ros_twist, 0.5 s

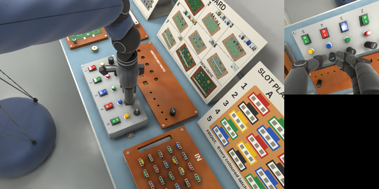R 604 -631 80, 0 1 -100, 47 88 1, 24, tips 0 -24 177, 15 23 178, -15 22 178. Base. Camera 393 -1055 779, 30 48 -83, 85 -52 1

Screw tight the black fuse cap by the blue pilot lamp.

twist: {linear: {x: 0.006, y: -0.001, z: 0.000}, angular: {x: -0.01, y: -0.01, z: 1.84}}
gripper: {position: 0.025}
thumb: {thumb_x: 0.000, thumb_y: 0.000, thumb_z: 0.000}
index: {index_x: 0.000, index_y: 0.000, index_z: 0.000}
middle: {middle_x: 0.000, middle_y: 0.000, middle_z: 0.000}
cmd_vel: {linear: {x: 0.000, y: 0.000}, angular: {z: 0.000}}
